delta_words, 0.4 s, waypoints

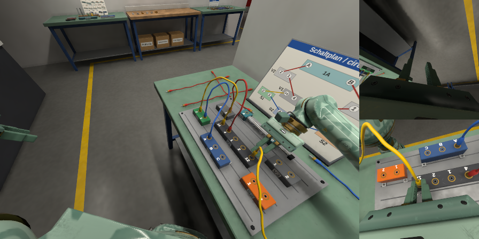R 280 421 230, -59 77 -25, -39 0 92, 12. L -466 322 230, 20 90 38, -89 1 46, 34. Base. Head 12 47. Camera 501, 0 74 68, 100 0 0

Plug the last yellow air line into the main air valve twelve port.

R down 7 close 12 L right 0 B500500500 E500500
